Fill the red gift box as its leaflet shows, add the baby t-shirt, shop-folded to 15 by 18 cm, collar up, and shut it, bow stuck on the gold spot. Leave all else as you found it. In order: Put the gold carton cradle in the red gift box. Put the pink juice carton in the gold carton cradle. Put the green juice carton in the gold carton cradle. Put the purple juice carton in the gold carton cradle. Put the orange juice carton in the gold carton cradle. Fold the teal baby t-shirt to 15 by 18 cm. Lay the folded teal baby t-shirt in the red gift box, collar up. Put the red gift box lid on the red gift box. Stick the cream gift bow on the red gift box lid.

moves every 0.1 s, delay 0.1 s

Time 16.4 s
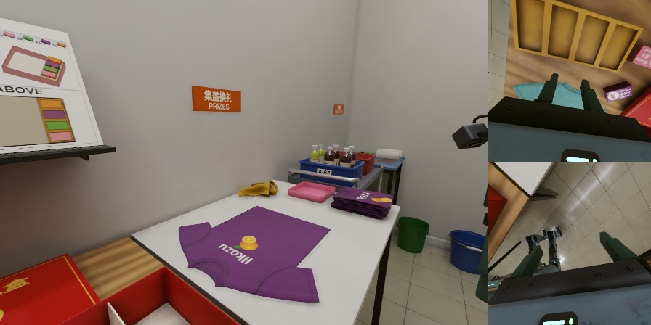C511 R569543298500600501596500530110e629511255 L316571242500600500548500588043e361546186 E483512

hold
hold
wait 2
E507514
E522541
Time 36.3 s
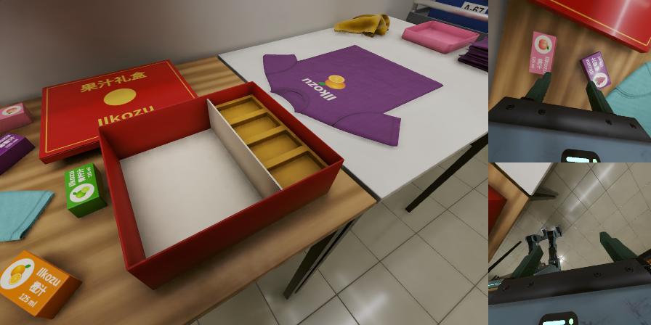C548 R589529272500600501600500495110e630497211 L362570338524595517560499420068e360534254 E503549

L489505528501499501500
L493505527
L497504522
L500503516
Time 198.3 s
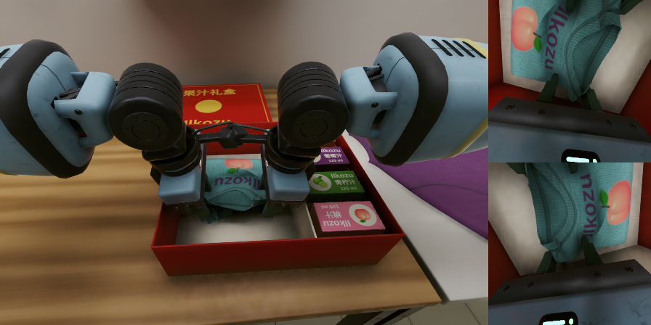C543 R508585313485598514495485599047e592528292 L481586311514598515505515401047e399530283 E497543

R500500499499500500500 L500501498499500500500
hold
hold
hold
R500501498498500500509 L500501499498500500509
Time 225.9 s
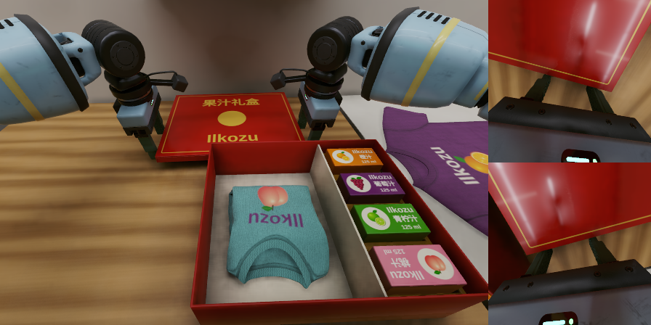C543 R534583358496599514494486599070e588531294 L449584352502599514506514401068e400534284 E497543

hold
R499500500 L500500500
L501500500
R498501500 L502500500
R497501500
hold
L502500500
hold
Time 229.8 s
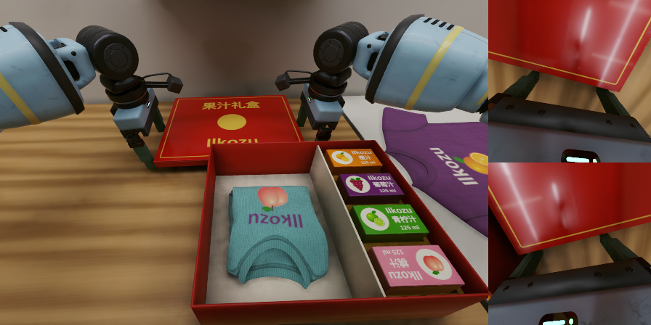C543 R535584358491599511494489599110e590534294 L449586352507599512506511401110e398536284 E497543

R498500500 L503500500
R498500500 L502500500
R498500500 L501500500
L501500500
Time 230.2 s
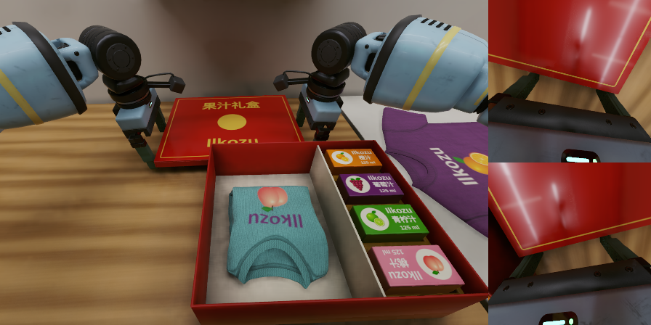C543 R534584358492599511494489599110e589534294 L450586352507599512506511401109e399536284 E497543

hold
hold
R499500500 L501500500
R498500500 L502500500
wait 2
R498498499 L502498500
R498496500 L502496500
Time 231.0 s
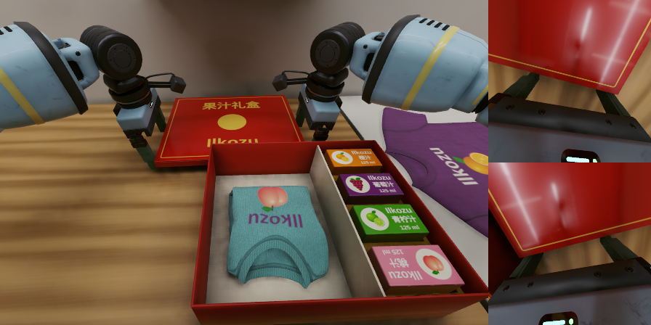C543 R534584358492599511495489599110e589534294 L450586352507599512506511401110e399535284 E497543

R498493500 L502493500
R498491500 L502492500
R498490499 L502491500
R498490499 L502490500
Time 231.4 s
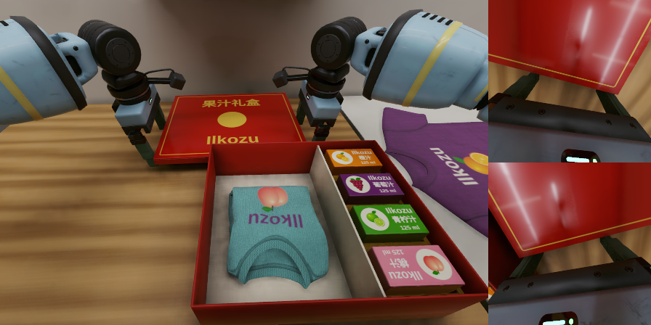C543 R534582358492599511495489599110e589532294 L450583352507599512506511401110e399534284 E497543

R498491500 L501491500
R498492500 L501492500
hold
hold
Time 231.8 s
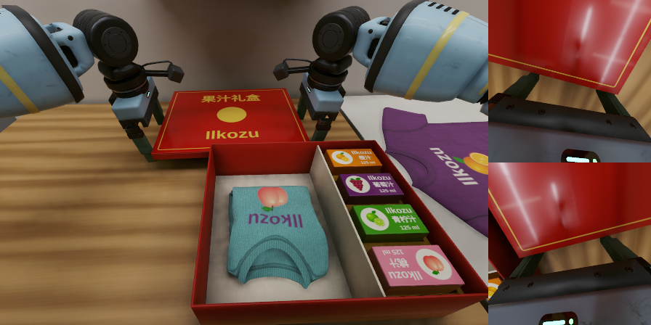C543 R534578358492599511495489599110e588531294 L450580352507599512506511401110e400533284 E497543

hold
R498495500 L502495500
R498491500 L502491500
R498486500 L502486500
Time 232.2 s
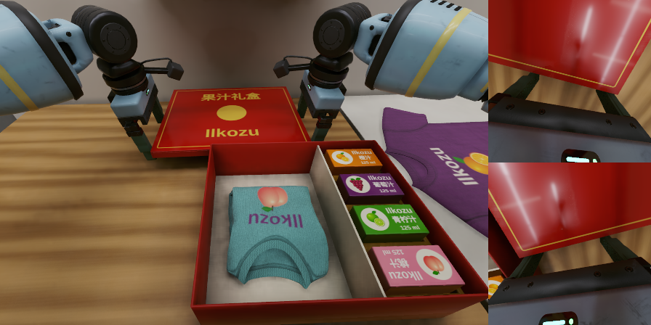C543 R534577358492599511495489599110e588530294 L450578352506599512506511401110e400532284 E497543

R498483500 L502483500500501499500
R498481500 L502481500
R498481499 L502481499
R498481498e497488498 L502481498e502489499
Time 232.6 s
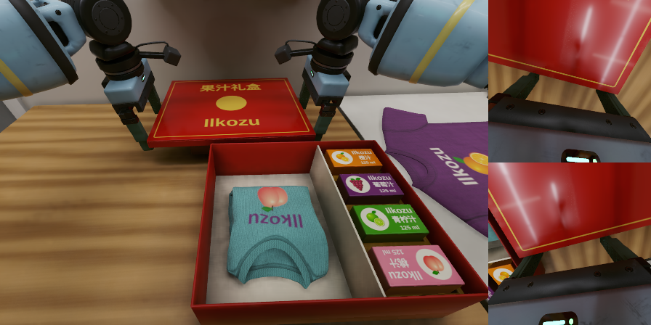C543 R534569358492599511495489599110e587527294 L450571352507599511506511401110e401529284 E497543

R498482497 L502482497e501487497
R498484495 L502484494e499490497
R498486493 L502486493e497495497
R499490492 L502490492e495497496
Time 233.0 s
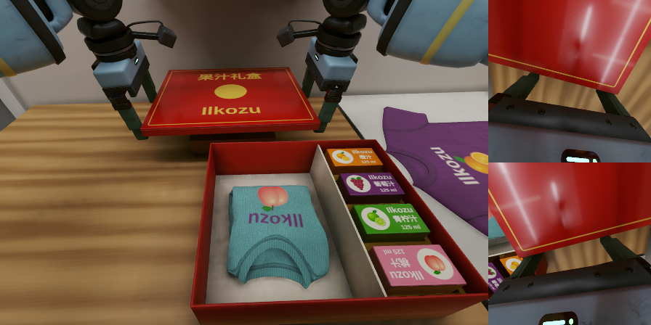C543 R534562356492599511495489599110e587523292 L450564350507599512506511401110e401525283 E497543

R498493492 L502494492
R498496493 L502497493
R498497495 L503497495
hold
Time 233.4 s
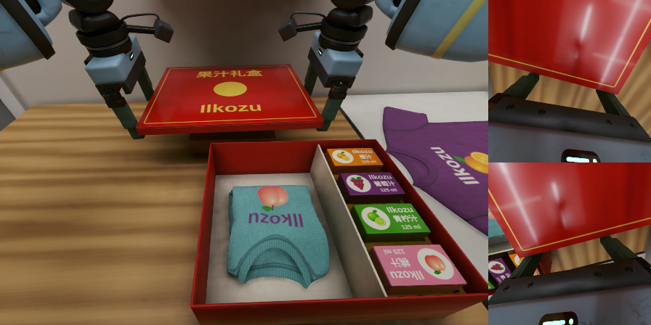C543 R534560353492599511495489599110e589522291 L450562347507599512506511401110e399524281 E497543

hold
R498499500
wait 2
R500499495 L504499495
R503499489500500501500 L507500489
R506499482 L511499483
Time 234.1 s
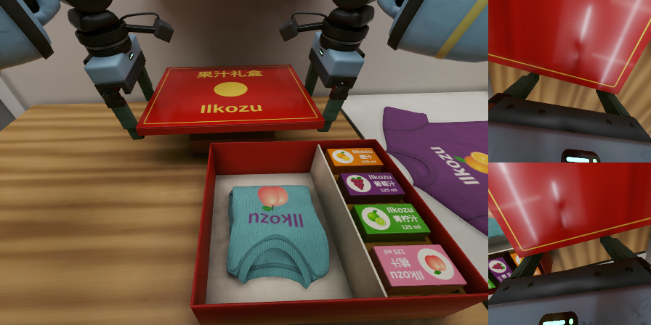C543 R535560351492599510495489599110e592522290 L451562345507599511506511401110e398524281 E497543

R509499478 L513499479
R510499475 L515499476
R510499473e524499487 L515499475
R509499475e521497487 L514499476
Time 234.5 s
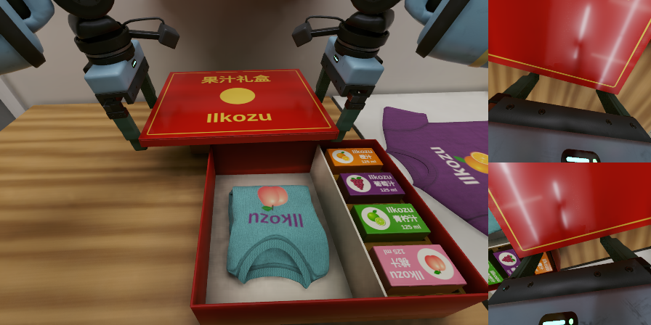C543 R540560342492599511495489599110e602522286 L456562336506599512506511401110e395524279 E497543

R508499478500500501500 L513499479500501499500
R505499483 L510499484e498497498
R503499488 L508499489e499495498
R500500494
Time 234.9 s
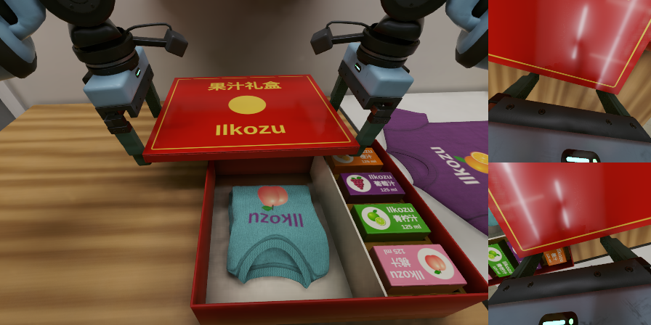C543 R543560334492599511495489599110e608522282 L459562328506599512506511401110e394522278 E497543

L503500498
hold
L502499500500501499500
hold
hold
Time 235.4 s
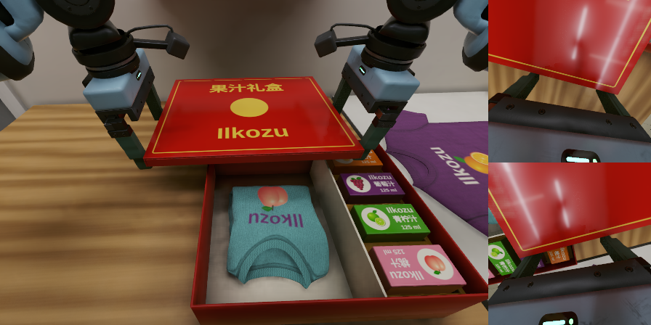C543 R544561333492599511496489599110e608522281 L460562327507599511505511401110e393522278 E497543

R501499493 L505500494
R504499486 L509500487
R508499479 L512499480
R510499475500500501500 L514499475
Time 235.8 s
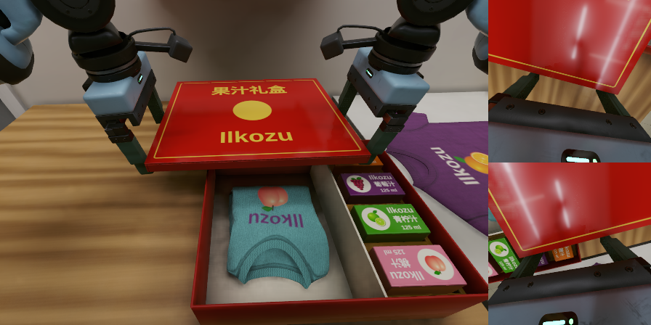C543 R546561328492599511496489599110e612522279 L462562323507599512505511401110e393522277 E497543

R510499473 L515499474500501499500
R510499473 L515499474
R510499474 L515499475e502494499
R509499475 L514499477e502494499
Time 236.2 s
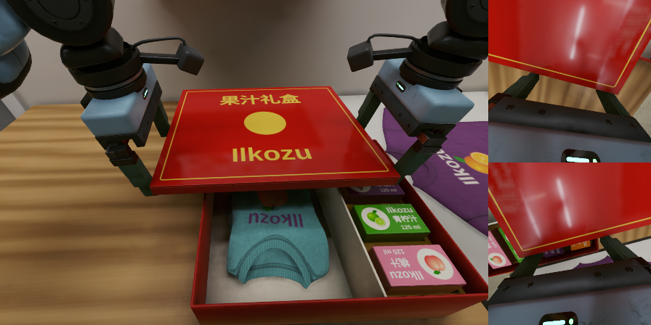C543 R551560318492599511496489599110e619524274 L467562313507599512505511401110e393521277 E497543

R507499480 L512500481500501499500e503495500
R504500485 L509500486
R501500492 L506499493
L504499498500501499500
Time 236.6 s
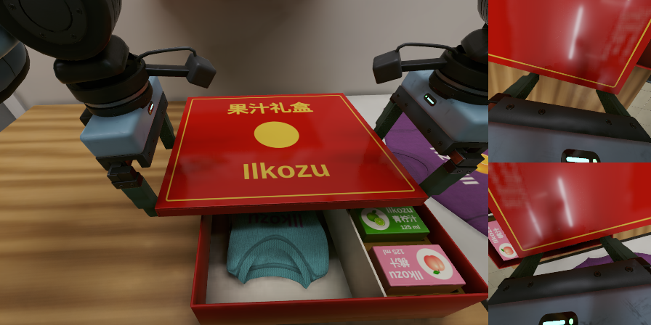C543 R555561310492599511496489599110e624525268 L470562306507599511505511401110e393519277 E497543

hold
hold
R500499493500500501500 L505500494
R504499486 L508500487
R508499480 L512499480
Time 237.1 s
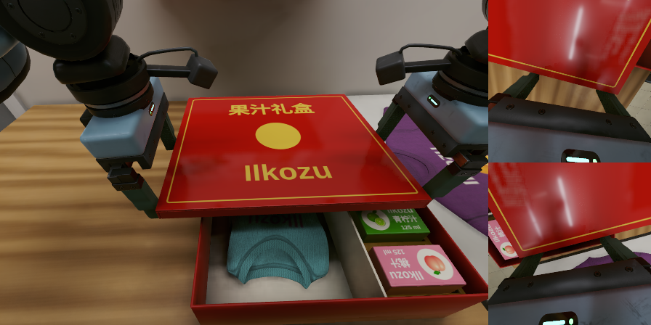C543 R556561308492599511497489599110e626525266 L471562304507599511504511401110e394519277 E497543

R510499475e514501481 L514499476500501499500
R511499473e515500478 L516499474
R511499473e514505480 L516499474
R509499475500500501500e512506482 L514499477
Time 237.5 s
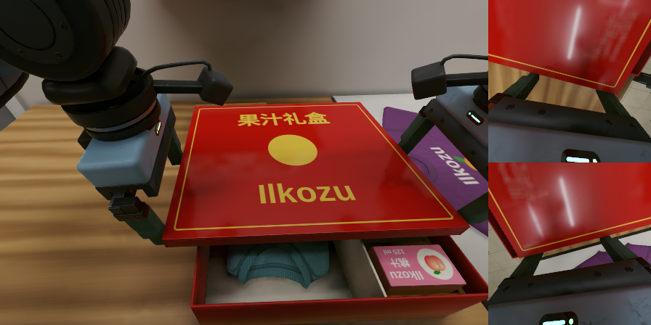C543 R561560298492599511497489599110e632526257 L476562294507599511504511401110e397516277 E497543

R508500477e509503483 L513499479500501499500
R506500482e508502485 L511500483500501499500
R504500486e505503490 L509499487
R501500492 L506499493
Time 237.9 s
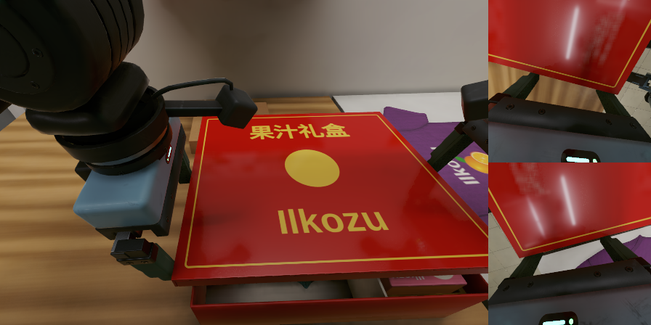C543 R565560290492599511497489599110e635527252 L480562286507599511504511401110e399514278 E497543

hold
hold
hold
R499502499 L504501499
R501504497 L505503498500501500500
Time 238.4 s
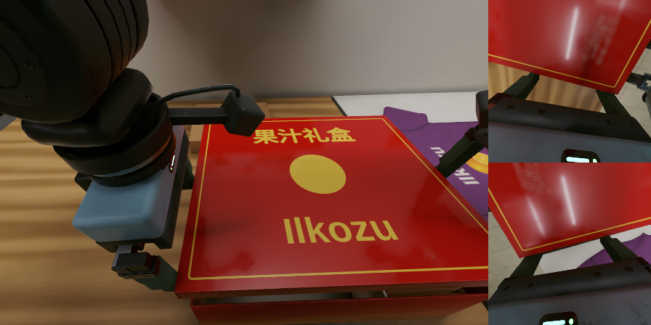C543 R565560288492599511498489599110e637528250 L481562284507599511503511401110e400514278 E497543

R500507498 L505505498
R499509499 L504507499
R498509500 L502509500
R497508500 L502509500
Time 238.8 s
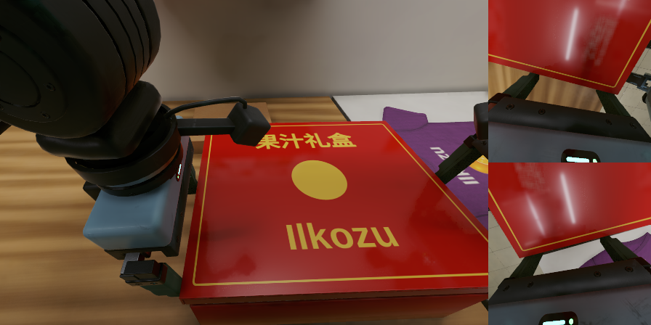C543 R566563287492599511498489599110e637530249 L482564284506599511503511401110e401515279 E497543

R498508500 L502508500
R498506500 L503506500
R498503500
hold
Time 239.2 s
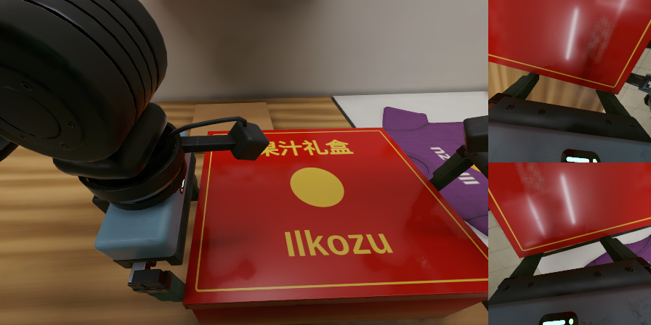C543 R566567287492599511498489599110e638531249 L482568284506599511503511401110e401517280 E497543

hold
R497501500 L502501501
R497502500 L501502501
R497503500 L502502500
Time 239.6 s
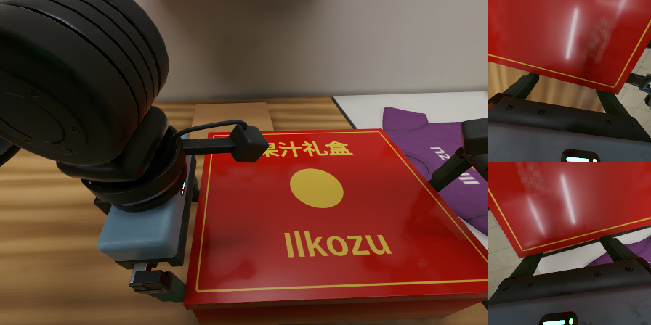C543 R566567287492599511498489599110e638531249 L481568284506599511503511401110e401517280 E497543

R497504500 L502503500
R498504500 L502504500
R498504500 L502504500
R498504499 L502504500
